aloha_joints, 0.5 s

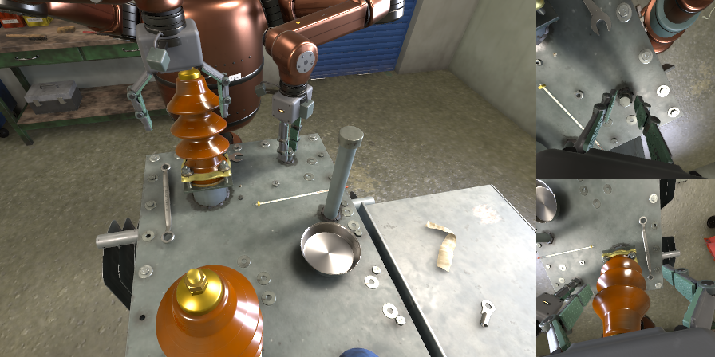R joints 114 51 -89 70 -63 98 -138, 576 -119 227, 0 0 -100, 0 -100 0, 138. L joints 95 58 -80 116 103 -84 -65, 523 129 40, 0 0 -100, -62 79 0, 40. Torso joints 531. Camera 1102 -116 594, -65 21 -73, 30 95 1
[1.661, 1.011, -1.390, 2.026, 1.797, -1.458, -1.137, 0.29, 1.992, 0.889, -1.561, 1.218, -1.091, 1.713, -2.411, 1.00, 0.531]

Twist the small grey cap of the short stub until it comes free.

[1.599, 1.002, -1.315, 2.029, 1.768, -1.508, -2.357, 0.29, 1.991, 0.889, -1.561, 1.218, -1.092, 1.712, -2.411, 1.00, 0.532]
